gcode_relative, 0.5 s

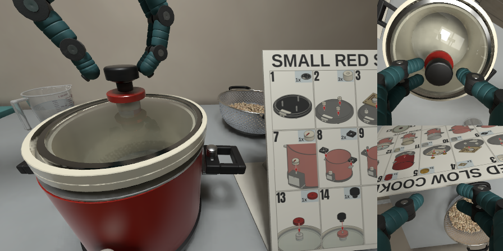R 437 -373 302, 0 0 -100, 11 99 0, 40, tips 0 -29 146, 12 28 147, -12 28 146. L 377 58 255, 0 0 -100, -41 91 0, 40, tips 0 29 146, 12 -27 146, -12 -28 147. Base. Head -4 29. Camera 198 -6 272, 87 -6 -48, -7 -100 0

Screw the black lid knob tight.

T2 G91 G1 X-1.2 Y-2.9 Z0.1 A0.1 B-0.1 C61.2 S39.9
